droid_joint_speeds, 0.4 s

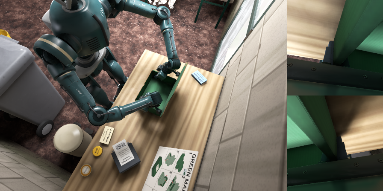R joints 62 27 -85 78 88 -94 53, 397 -125 832, -45 1 -89, -2 -100 0, 9. L joints 71 24 -98 75 98 -87 49, 407 120 833, -45 1 -89, -2 -100 0, 9. Torso joints 445. Base. Camera 586 -478 1783, -19 40 -90, 91 42 0

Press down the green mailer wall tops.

[-0.07, -0.06, -0.03, -0.16, -0.05, 0.07, -0.10, 0.93, -0.10, -0.08, -0.02, -0.21, -0.04, 0.05, -0.12, 0.93, -0.002, 0.000, 0.000, 0.000]
